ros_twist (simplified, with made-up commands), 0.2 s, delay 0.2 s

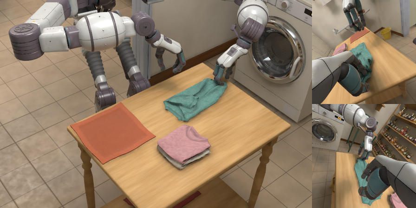R 596 25 940, 0 0 -100, 45 90 0, 30, tips 21 33 154, 30 83 155, 6 84 155. L 655 281 837, -1 0 -100, -26 97 0, 30, tips 21 -33 153, 30 -83 155, 6 -83 154. Base. Camera 1913 -742 2073, -66 36 -66, 45 89 3

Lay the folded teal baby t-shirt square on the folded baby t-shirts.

right_twist: {linear: {x: 0.000, y: 0.000, z: 0.000}, angular: {x: 0.00, y: 0.00, z: 0.00}}
right_gripper: {position: 0.030}
right_thumb: {thumb_x: 0.000, thumb_y: 0.000, thumb_z: 0.000}
right_index: {index_x: 0.000, index_y: 0.000, index_z: 0.000}
right_middle: {middle_x: 0.000, middle_y: 0.000, middle_z: 0.000}
left_twist: {linear: {x: 0.002, y: 0.005, z: 0.033}, angular: {x: 0.00, y: 0.00, z: -0.07}}
left_gripper: {position: 0.030}
left_thumb: {thumb_x: 0.000, thumb_y: 0.000, thumb_z: 0.000}
left_index: {index_x: 0.000, index_y: 0.000, index_z: 0.000}
left_middle: {middle_x: 0.000, middle_y: 0.000, middle_z: 0.000}
cmd_vel: {linear: {x: 0.000, y: 0.000}, angular: {z: 0.00}}
